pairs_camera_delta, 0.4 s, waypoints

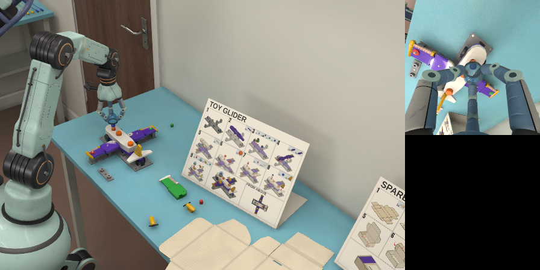R -349 -73 2154, 0 82 57, 72 -40 57, 33, tips 0 -23 146, 22 12 146, -21 13 146. Base. Camera 1300, 0 -82 -57

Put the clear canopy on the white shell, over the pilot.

position x=+0 y=+7 z=+5 rotation rx=-0.2 ry=-0.2 rz=+0.0 grip=-15 thumb thumb_x=+0 thumb_y=+5 thumb_z=-2 index index_x=-7 index_y=-4 index_z=-3 middle middle_x=+7 middle_y=-4 middle_z=-3 | base forward=+0 left=+0 turn_left=+0.0
